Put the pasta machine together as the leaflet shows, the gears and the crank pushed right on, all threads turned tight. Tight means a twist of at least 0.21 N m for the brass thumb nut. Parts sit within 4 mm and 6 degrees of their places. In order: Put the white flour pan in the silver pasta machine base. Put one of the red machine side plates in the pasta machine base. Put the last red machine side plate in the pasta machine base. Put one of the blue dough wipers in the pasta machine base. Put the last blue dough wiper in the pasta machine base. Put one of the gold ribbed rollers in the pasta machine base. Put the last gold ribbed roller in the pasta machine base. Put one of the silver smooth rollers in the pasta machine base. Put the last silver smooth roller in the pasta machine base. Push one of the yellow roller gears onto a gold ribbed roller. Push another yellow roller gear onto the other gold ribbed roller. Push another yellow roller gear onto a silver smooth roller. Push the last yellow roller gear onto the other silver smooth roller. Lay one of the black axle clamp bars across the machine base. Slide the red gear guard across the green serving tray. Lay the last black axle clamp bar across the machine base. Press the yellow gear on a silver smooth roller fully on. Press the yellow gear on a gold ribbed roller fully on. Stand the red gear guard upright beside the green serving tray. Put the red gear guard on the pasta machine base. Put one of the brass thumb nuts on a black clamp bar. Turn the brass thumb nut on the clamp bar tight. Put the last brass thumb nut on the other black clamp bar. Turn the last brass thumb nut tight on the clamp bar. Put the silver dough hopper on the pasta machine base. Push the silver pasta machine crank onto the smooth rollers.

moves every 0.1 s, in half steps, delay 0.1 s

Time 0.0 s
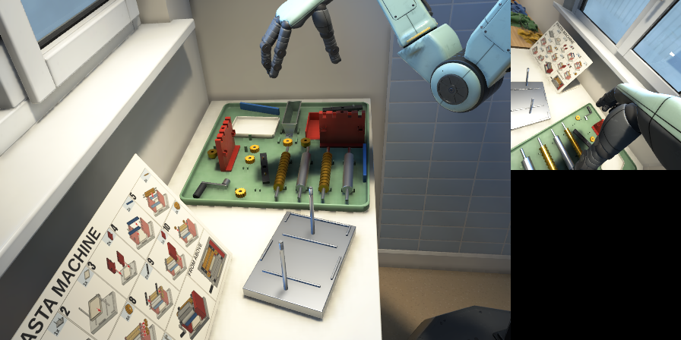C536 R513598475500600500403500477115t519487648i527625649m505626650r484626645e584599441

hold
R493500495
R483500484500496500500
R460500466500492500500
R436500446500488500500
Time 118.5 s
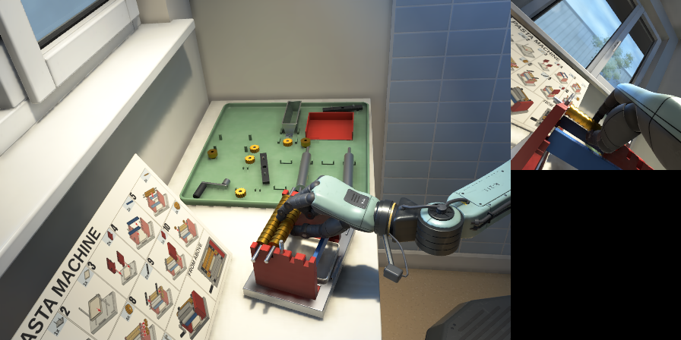C536 R498649409428561533445420526007t520538648i521575650m508554576r487552567e632629430

hold
R502500501t503531488i505471488
R499504502499500497500t501514496i502487496
R499506502t501500500i500500501
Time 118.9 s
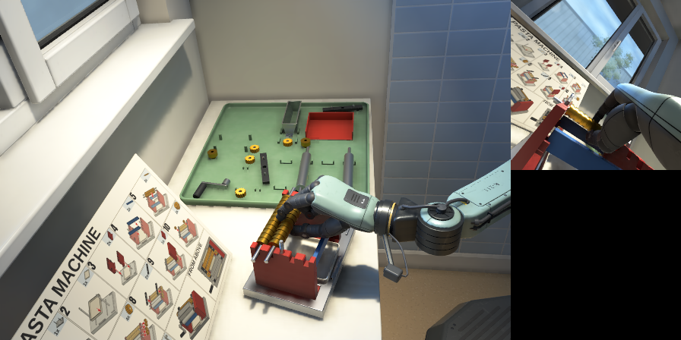C536 R498649409428561533445420526007t520538648i521575650m508554576r487552567e632629430

Rt500499500i500501500
R499504502
Rt500500499i500500499
R502500501t500499500i500501500
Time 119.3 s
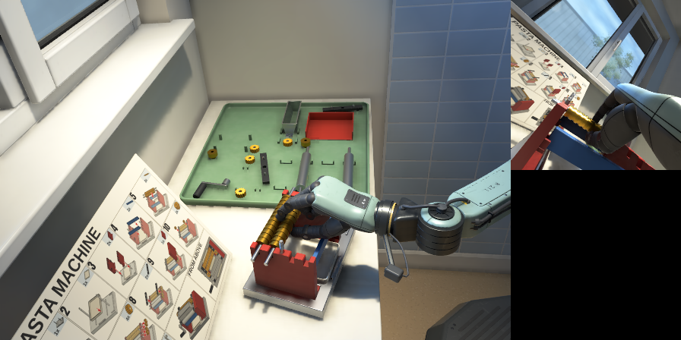C536 R498649409428561532445421527011t520536649i521578650m508554576r487552567e632629430

R508494497t500497500i499503500
R516480492
R527468487t500496500m500500502r500499502
R529454486t500498500i500499500m500499507r500498506
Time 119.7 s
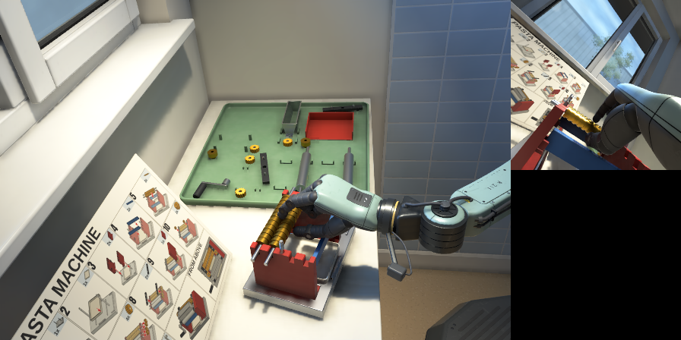C536 R500647409428562533445421527014t520534649i520581650m508554576r487552567e633629430

R523448490i500499500r500499506
R513454495m500497506r500499507
R505468498m500498505r500499506
R501484498m500499504r500498505
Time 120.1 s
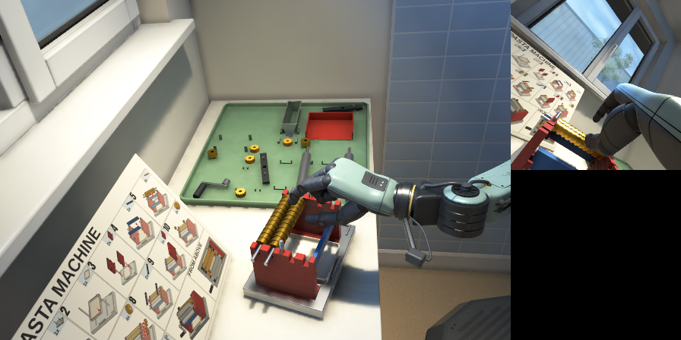C536 R505637406428562532444421527015t520532649i520580650m508552583r487550574e637629431

Rr500499503
Rm500501502
Rm499501502r500500501
Rm499501502
Rm500501502
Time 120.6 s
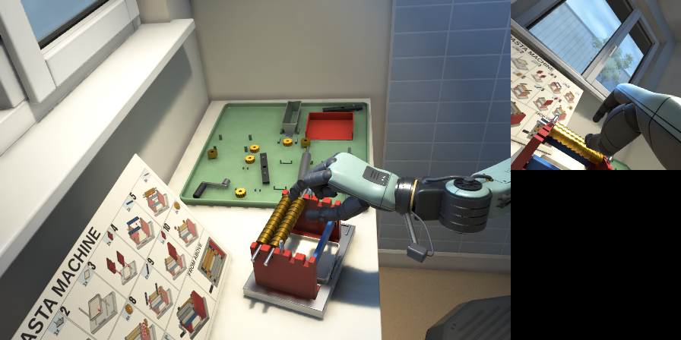C536 R505635406428562533444421527015t520532649i520580650m508552588r487548579e636629431

Rm500501502
R498500499
hold
hold
hold
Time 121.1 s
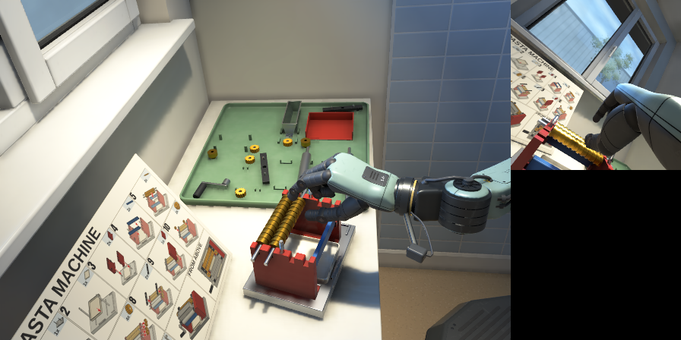C536 R505635406428562533444421527016t520532649i520580650m508553590r487548580e636629431

Rt500499501i500502501m500500501
Rt499490502i500513502m499501510
Rt499474502i504528502m498517540
Rt500463499i507533500m498542555
Rt501469498i508527498m499567546
Rt501479496i507518496m502550520
